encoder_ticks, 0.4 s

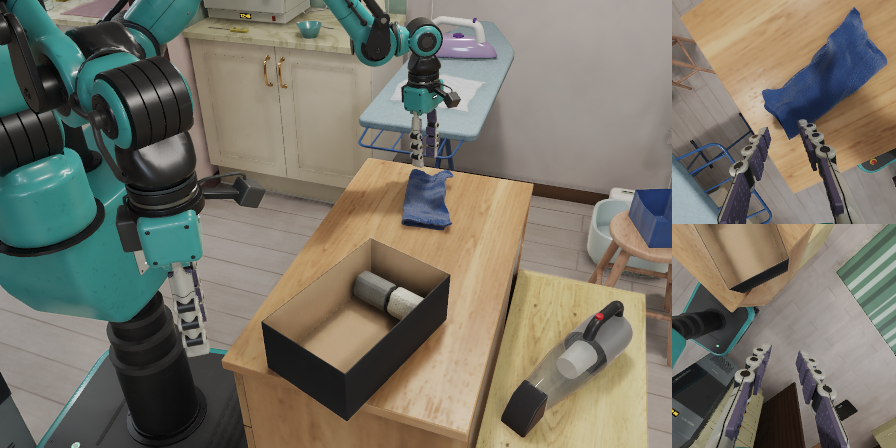R joints 33 11 124 0 90 -59, 400 -420 257, 0 0 -100, 43 -90 0, 39. L joints 19 48 143 3 87 -45, 581 347 68, 6 -4 -100, -44 -90 0, 42. Torso joints 166. Camera 670 -848 715, -20 80 -57, 98 22 -4
2427,2174,3456,2048,3071,1380,39,2259,2594,3671,2084,3039,1537,42,166

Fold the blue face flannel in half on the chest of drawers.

2427,2174,3456,2049,3071,1380,39,2247,2559,3732,2076,2979,1158,42,166
